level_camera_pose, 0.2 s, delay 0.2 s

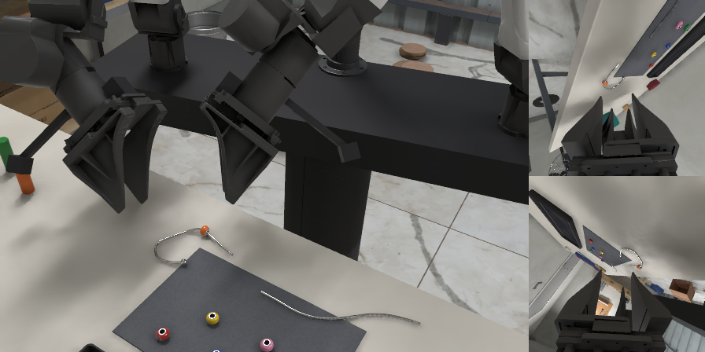R -166 405 482, 64 57 -51, 28 45 85, 50. L -40 407 501, -61 65 -45, 14 -47 -87, 50. Camera 475, 0 61 79, 100 0 0
R458601370564557449528545585050 L490602375439565455514453413050

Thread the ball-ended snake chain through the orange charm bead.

R447592373553562442547535581050 L502592376447569451530461413050
